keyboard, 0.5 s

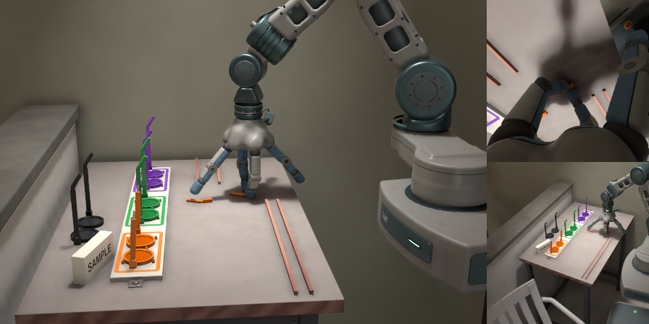R 9 476 1290, 0 100 0, 28 0 -96, 2, tips 0 -10 158, 119 0 143, 0 11 158, -117 0 144. Base. Camera 494, 0 31 95, 100 0 0

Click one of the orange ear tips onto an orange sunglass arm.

> d67 w9 e9 x2 index -4 0 3
